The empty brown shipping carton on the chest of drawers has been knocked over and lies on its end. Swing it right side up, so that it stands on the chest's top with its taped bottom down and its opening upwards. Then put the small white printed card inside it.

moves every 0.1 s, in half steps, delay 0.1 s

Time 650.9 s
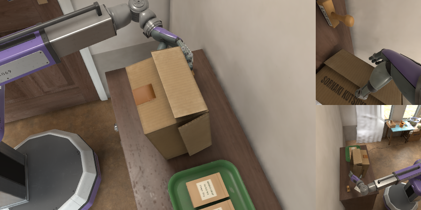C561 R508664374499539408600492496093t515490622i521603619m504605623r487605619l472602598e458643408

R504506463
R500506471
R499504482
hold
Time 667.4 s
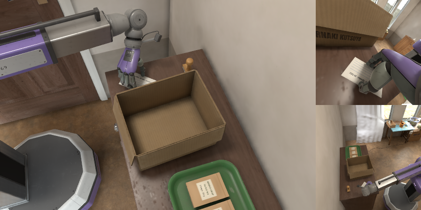C561 R476699388516598489457497410056t516509622i521579623m504581623r488580620l472580607e455649409

Rr500499499
Rm500497499
Rr500499500
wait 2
R501492498498500501500
R501478498
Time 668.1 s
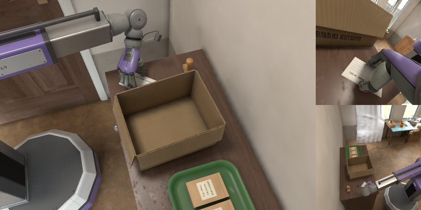C561 R476699389516598489458497409054t516511623i521578623m504582623r487581619l472578607e455649409

R501458498500498500500
R501442498499496498500
R503424497501494496500
R505410494500490494500
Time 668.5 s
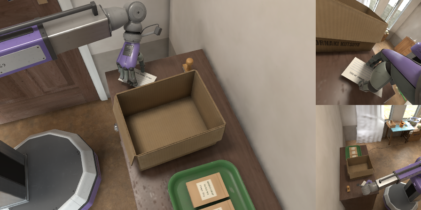C561 R477688389517598489460497408054t516511623i521578623m504582623r487581619l472578607e454639409

R505396490502488493500
R508390483502486491500
R511390468504484491500
R518396453504484493500
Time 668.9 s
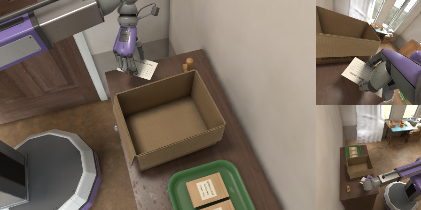C561 R479667386523597493469501405053t516511623i521578623m504582623r487581619l472578607e450621405

R525408434505486496500
R533424420508488500500
R537446404509490502500
R541466396509490502500
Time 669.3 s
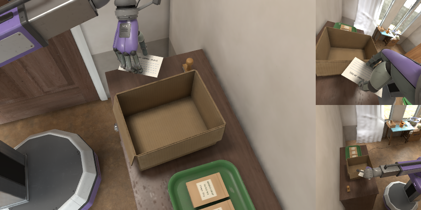C561 R485651371524597501477506403053t516511623i521578623m504582623r487581619l472578607e453607389

R541484390507492502500
R541504390507494504500
R540524395507496502500
R538544401507498502500
